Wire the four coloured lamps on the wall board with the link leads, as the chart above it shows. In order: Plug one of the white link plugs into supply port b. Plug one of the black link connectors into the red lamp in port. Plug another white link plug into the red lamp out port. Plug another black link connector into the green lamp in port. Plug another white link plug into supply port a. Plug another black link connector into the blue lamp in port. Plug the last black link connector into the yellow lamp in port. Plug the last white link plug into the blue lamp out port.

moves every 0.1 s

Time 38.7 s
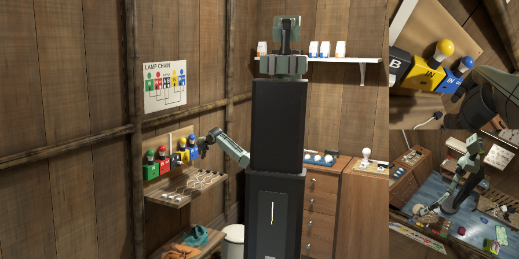C513 R508672833493594534465465587015t519533648i520580650m508552589r487548579e585657731

R507506515505488488500
R506507515505487488500
R506508515505487488500
R505510514505487488500
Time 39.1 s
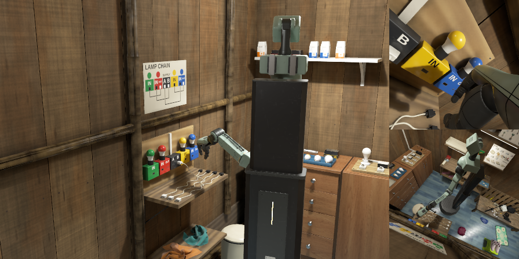C513 R511675839502592540445467577015t519533648i520580650m508552589r487548579e585657734

R503512512505487488500
R502513512505487488500
R500514511505487488500
R499516510504487488500
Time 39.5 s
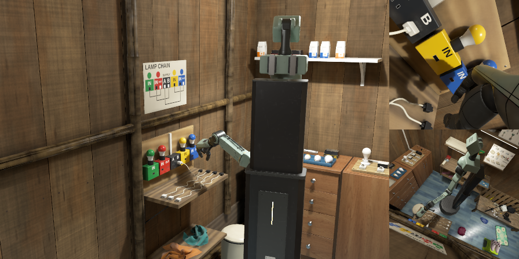C513 R513680845510587548425474561015t519533648i520580650m508552589r487548579e584656737

R498517510504487488500
R497518510505487488500
R496519509505487488500
R496518508504488489500
